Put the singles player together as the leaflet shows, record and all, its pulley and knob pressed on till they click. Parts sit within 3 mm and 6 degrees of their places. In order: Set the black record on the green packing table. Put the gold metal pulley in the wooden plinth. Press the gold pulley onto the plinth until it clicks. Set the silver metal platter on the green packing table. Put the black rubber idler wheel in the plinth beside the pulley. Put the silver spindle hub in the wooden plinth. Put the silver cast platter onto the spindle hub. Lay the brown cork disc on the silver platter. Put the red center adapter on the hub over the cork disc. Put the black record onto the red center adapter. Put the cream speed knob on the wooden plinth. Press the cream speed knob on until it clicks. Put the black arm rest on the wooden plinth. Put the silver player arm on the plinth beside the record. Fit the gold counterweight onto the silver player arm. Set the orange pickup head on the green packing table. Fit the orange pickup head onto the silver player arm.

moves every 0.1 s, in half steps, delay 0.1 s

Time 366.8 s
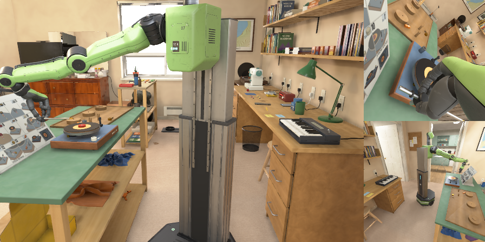C515 R340572535523597492534500594013t514530624i522559625m504557625r489543556e392508522

B500501422
B500501427
B500501433
B500501441
R500500496t502528489 B500501452
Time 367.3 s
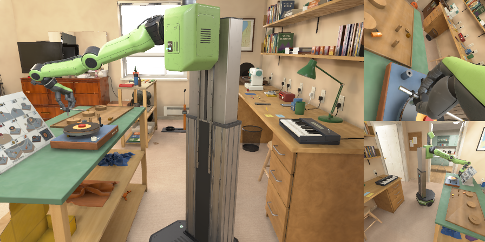C515 R349572581520597486558500581013t514530624i522559625m504557625r489543556e396507556

B501501463
B501501476
R500498496 B501501489
R498498494500498500500
hold
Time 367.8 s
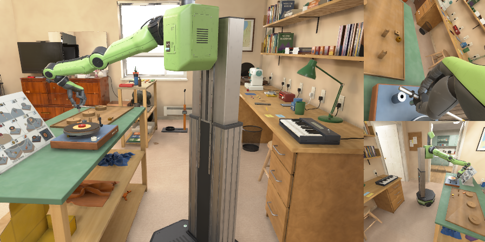C515 R355572597518597484566500575013t514530624i522559625m504557625r489543556e400507570

hold
hold
hold
R500504504502496500500 B500500500
R500510508504490500500
